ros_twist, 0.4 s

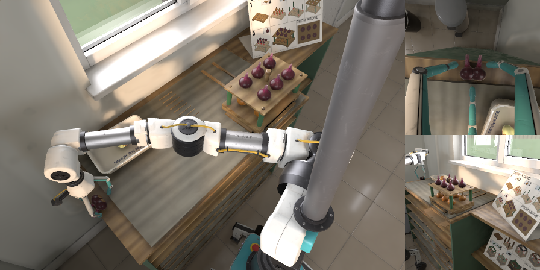R 650 240 28, -1 0 -100, 80 -60 -1, 81, tips 0 -47 199, 40 23 199, -40 23 199. Base. Camera 136 308 969, 32 -46 -83, -83 -56 -1

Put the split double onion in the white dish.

twist: {linear: {x: -0.001, y: 0.000, z: -0.001}, angular: {x: 0.00, y: 0.00, z: 0.00}}
gripper: {position: 0.082}
thumb: {thumb_x: 0.000, thumb_y: 0.000, thumb_z: 0.000}
index: {index_x: 0.000, index_y: 0.000, index_z: 0.000}
middle: {middle_x: 0.000, middle_y: 0.000, middle_z: 0.000}
cmd_vel: {linear: {x: 0.000, y: 0.000}, angular: {z: 0.000}}
